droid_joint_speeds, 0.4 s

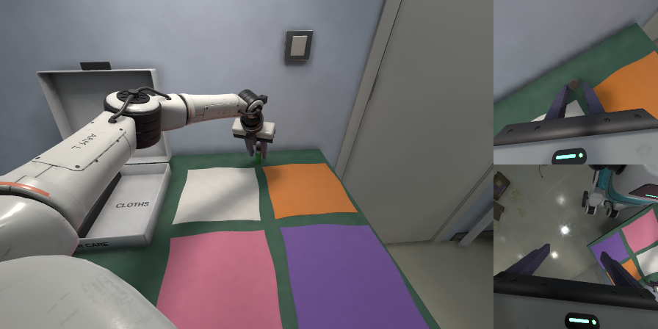R joints -10 146 44 79 146 -114 31, 345 -274 472, 0 0 -100, 0 100 0, 128. L joints 91 40 -105 51 -95 56 35, 703 440 51, 42 15 -89, 35 -94 0, 37. Torso joints 310. Base. Head 38 36. Camera 139 54 495, 64 50 -59, 61 -79 0

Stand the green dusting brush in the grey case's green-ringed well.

[0.00, 0.00, 0.00, 0.00, 0.00, 0.00, 0.00, 0.00, 0.00, 0.00, 0.00, 0.00, 0.00, 0.00, 0.00, 0.76, 0.000, 0.000, 0.000, 0.000, 0.00, 0.00]
